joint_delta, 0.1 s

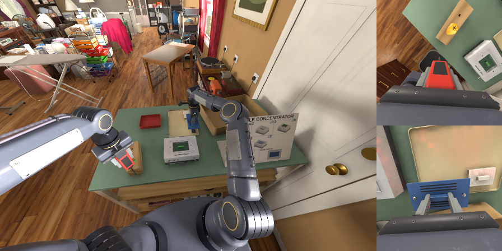R joints 8 65 25 46 -44 77 -67, 654 -198 102, 0 0 -100, 99 -13 0, 43. L joints -44 3 -23 114 -19 72 63, 331 176 275, 0 0 -100, 57 -82 0, 42. Torso joints 583. Base. Camera 41 -10 736, 65 -16 -74, -24 -97 0

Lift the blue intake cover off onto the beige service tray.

R513532489506493460495489 L500499500499500502500487 B500500500
